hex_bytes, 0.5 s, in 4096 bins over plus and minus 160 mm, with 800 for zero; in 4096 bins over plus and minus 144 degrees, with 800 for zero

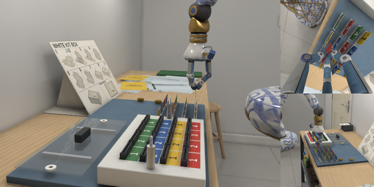R 197 174 941, 0 100 -1, -98 0 22, 0, tips 0 -9 146, 6 3 146, -6 3 146. Base. Camera 298, 0 21 98, 100 -2 0

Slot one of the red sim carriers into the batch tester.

DDC826817800800800FFF800800800800800800800800800800800800
